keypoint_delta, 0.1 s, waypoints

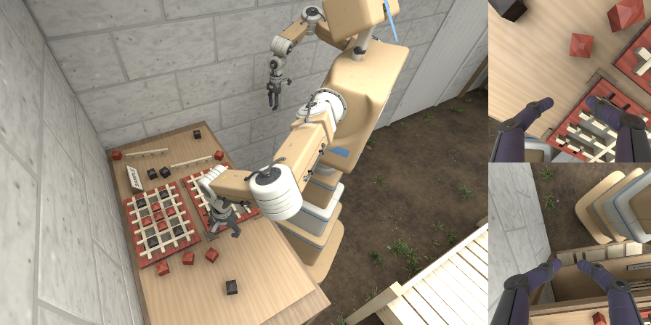R 157 737 1100, 0 100 0, 28 0 -96, 20, tips 0 -19 146, 0 18 147. L -56 820 432, 3 100 6, -91 1 40, 45, tips 0 31 146, 0 -30 147. Base. Camera 1718, 1 73 69, 100 -1 0

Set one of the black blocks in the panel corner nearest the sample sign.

R500500500499500504501500495t500499500i500499500 L513500438486500482504500508t500500500i500500500 B500500500
